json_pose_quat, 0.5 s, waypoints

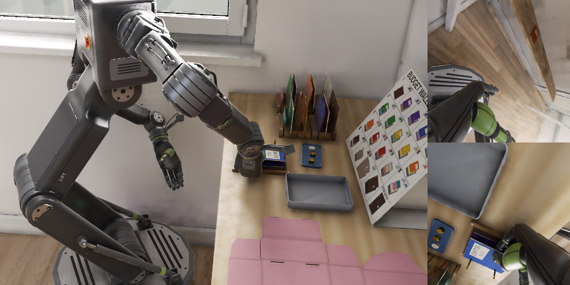R 333 -333 816, 61 75 -28, -21 -19 -96, 0, tips 16 40 124, 16 53 126, 7 45 63, -10 43 56, -22 41 51. L 175 -24 607, -40 -91 -8, -52 16 84, 96, tips 15 12 123, 21 -106 124, 4 -106 125, -13 -107 122, -28 -104 102. Base. Camera -338 -1427 1616, 37 78 -51, 91 -41 3
{"right": {"position": [0.333, -0.333, 0.816], "rotation": [0.571, -0.747, 0.283, -0.189], "gripper": 0.000, "thumb": [0.016, 0.040, 0.124], "index": [0.016, 0.053, 0.126], "middle": [0.007, 0.045, 0.063], "ring": [-0.010, 0.043, 0.056], "little": [-0.022, 0.041, 0.051]}, "left": {"position": [0.175, -0.024, 0.607], "rotation": [0.677, 0.648, -0.346, 0.055], "gripper": 0.096, "thumb": [0.015, 0.012, 0.123], "index": [0.021, -0.106, 0.124], "middle": [0.004, -0.106, 0.125], "ring": [-0.013, -0.107, 0.122], "little": [-0.028, -0.104, 0.102]}, "base": [0.000, 0.000, 0.000]}

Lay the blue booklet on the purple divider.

{"right": {"position": [0.327, -0.346, 0.820], "rotation": [0.436, -0.834, 0.294, -0.169], "thumb": [0.016, 0.037, 0.124], "index": [0.016, 0.056, 0.126], "ring": [-0.011, 0.043, 0.056], "little": [-0.021, 0.041, 0.052]}, "left": {"position": [0.175, -0.023, 0.607], "rotation": [0.676, 0.647, -0.347, 0.055]}}
